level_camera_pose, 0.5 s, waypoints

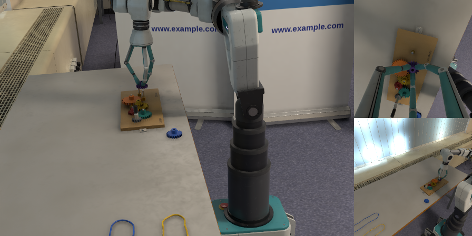R -164 636 1695, -6 100 -3, 98 6 -18, 12, tips 0 -13 199, 10 6 199, -11 6 199. Base. Camera 720, -2 42 91, 100 5 0
R459659674494600497598506482012t500500500i500500500m500500500 B500500500

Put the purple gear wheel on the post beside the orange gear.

R459661674500600499599500483000t500509497i492494496m509493496
